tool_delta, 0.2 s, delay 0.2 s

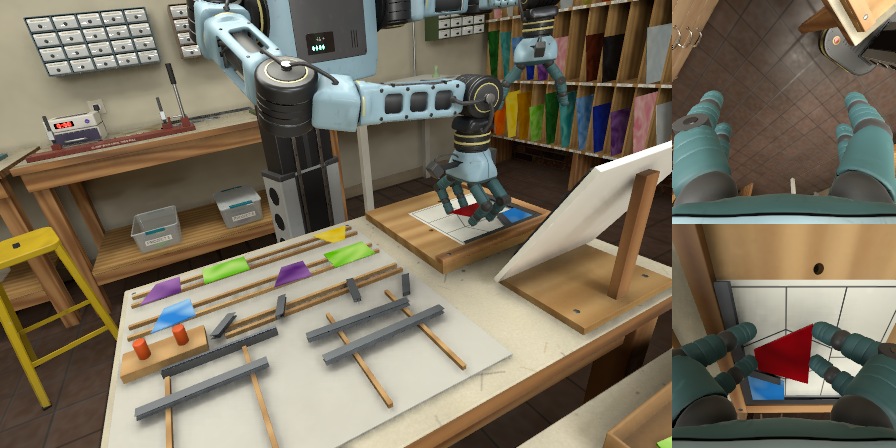R 212 323 633, -1 100 0, -42 -1 91, 46, tips 19 -31 116, 19 31 117, -19 32 117, -19 -34 117. L 431 171 887, 0 100 0, -93 0 36, 112, tips 19 66 131, 19 -66 131, -19 -66 131, -19 66 131. Base. Camera 1211, -6 43 90, 99 13 0

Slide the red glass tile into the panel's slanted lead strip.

R478497502501499500498t500500500i500498500m500497500r500505499 L501501500 B500500500
